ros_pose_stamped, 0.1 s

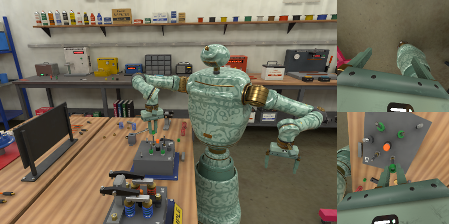R 492 -149 185, 0 0 -100, 91 -42 0, 18. L 223 433 60, 0 0 -100, 29 -96 0, 110. Base. Camera 1199 555 661, -72 -60 -35, -64 77 -1
right_pose: {position: {x: 0.4915, y: -0.1490, z: 0.1846}, orientation: {x: 0.843, y: 0.538, z: 0.002, w: 0.000}}
right_gripper: {position: 0.0183}
left_pose: {position: {x: 0.2230, y: 0.4327, z: 0.0600}, orientation: {x: -0.989, y: -0.149, z: 0.002, w: 0.001}}
left_gripper: {position: 0.1100}
base: {forward: 0.0000, left: 0.0000, turn_left: 0.000}

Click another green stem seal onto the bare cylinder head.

right_pose: {position: {x: 0.4910, y: -0.1490, z: 0.1822}, orientation: {x: 0.843, y: 0.538, z: 0.002, w: 0.000}}
right_gripper: {position: 0.0000}
left_pose: {position: {x: 0.2228, y: 0.4325, z: 0.0601}, orientation: {x: -0.989, y: -0.149, z: 0.002, w: 0.002}}
base: {forward: -0.0001, left: 0.0000, turn_left: 0.000}
